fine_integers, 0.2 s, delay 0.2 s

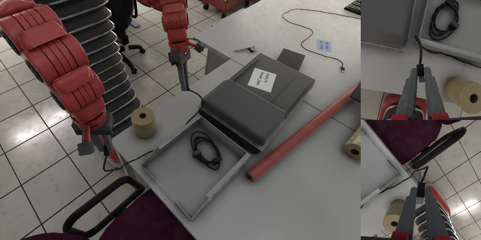R 638 -292 217, -7 0 -100, -66 -75 5, 14. L 581 76 167, 34 -9 -94, 31 -93 20, 12. Camera 981 -352 730, -42 43 -80, 69 72 2
63807,-29172,21727,29152,-10928,-982,1415,58093,7554,16735,29109,5144,4803,1197

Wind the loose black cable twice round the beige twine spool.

66277,-28604,22279,28563,-12240,-560,9,58087,7558,16738,29114,5145,4807,30
